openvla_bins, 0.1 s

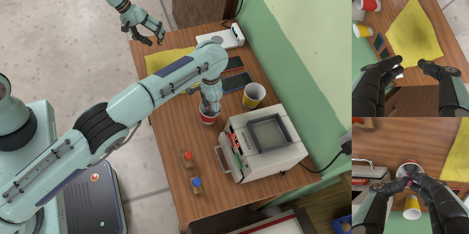R 129 -51 1029, 12 42 90, -28 -86 43, 0, tips 0 -13 177, 15 7 179, -15 8 179. L -91 -322 1159, 55 49 67, -80 8 59, 36, tips 0 30 177, 15 -29 178, -15 -29 178. Camera 1878, 1 -45 -89

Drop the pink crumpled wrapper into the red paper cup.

128 128 128 128 128 128 0 128 128 128 128 128 128 128 128 128 128 128 128 128 128 128 61 128 128 128 128 128 128 128 128 128
